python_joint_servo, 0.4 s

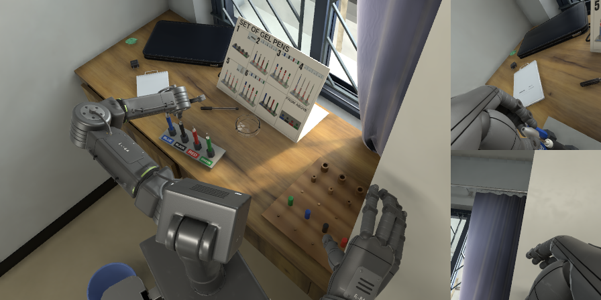R joints 54 143 14 123 -6 22 -153, 235 -120 1640, 53 74 -42, 65 -3 76, 81, tips 13 -10 103, 18 89 104, 3 90 105, -11 90 102, -24 88 86. L joints 63 115 -89 107 53 -63 99, 247 668 1044, 0 0 -100, -2 -100 0, 8, tips 13 -29 104, 20 -50 105, 5 -49 105, -8 -34 54, -18 -33 49. Torso joints 841. Base. Camera 5 -276 2165, 22 53 -82, 87 -49 -8
right.servo_j([0.949, 2.500, 0.247, 2.146, -0.100, 0.377, -2.678])
right.gripper.move(0.081)
right.move_thumb(0.013, -0.010, 0.103)
right.move_index(0.018, 0.089, 0.104)
right.move_middle(0.003, 0.090, 0.105)
right.move_ring(-0.011, 0.090, 0.102)
right.move_little(-0.024, 0.088, 0.086)
left.servo_j([1.091, 2.005, -1.559, 1.865, 0.921, -1.103, 1.730])
left.gripper.move(0.008)
left.move_thumb(0.013, -0.029, 0.104)
left.move_index(0.020, -0.050, 0.105)
left.move_middle(0.005, -0.049, 0.105)
left.move_ring(-0.008, -0.034, 0.054)
left.move_little(-0.018, -0.033, 0.049)
torso.move(0.841)
base.move(0.000, 0.000, 0.000)

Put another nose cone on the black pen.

left.servo_j([1.091, 2.003, -1.556, 1.871, 0.918, -1.110, 1.736])
left.gripper.move(0.005)
left.move_thumb(0.013, -0.031, 0.104)
left.move_index(0.020, -0.049, 0.104)
left.move_middle(0.005, -0.048, 0.104)
